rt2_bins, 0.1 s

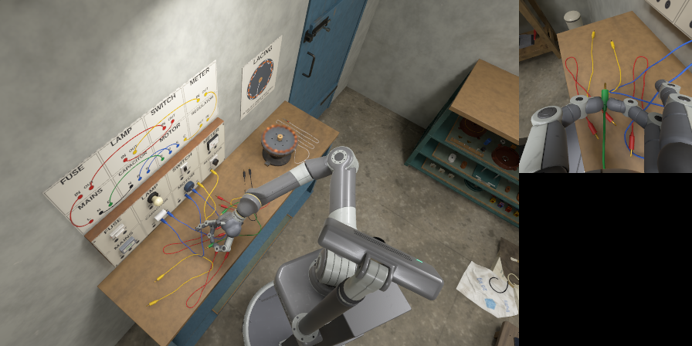R 407 330 937, -18 71 -69, 98 14 -11, 5, tips 0 -16 159, 30 93 177, 0 12 161, -30 114 165. Base. Camera -119 443 2381, 47 -26 -85, -38 -92 7

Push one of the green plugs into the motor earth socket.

0 131 123 131 115 134 130 255 128 129 127 128 128 128 128 126 126 128 126 129 128 128 128
